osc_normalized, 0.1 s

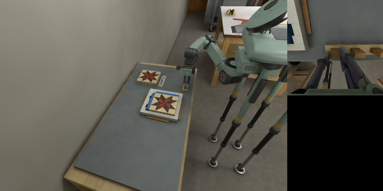R 509 45 923, 0 0 -100, -1 -100 0, 29. Base. Camera 479 987 1647, 28 -68 -68, -94 -32 -7

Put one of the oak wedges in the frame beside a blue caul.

[0.000, 0.001, 0.068, 0.000, 0.000, 0.000, 0.68, 0.000, 0.000, 0.000]
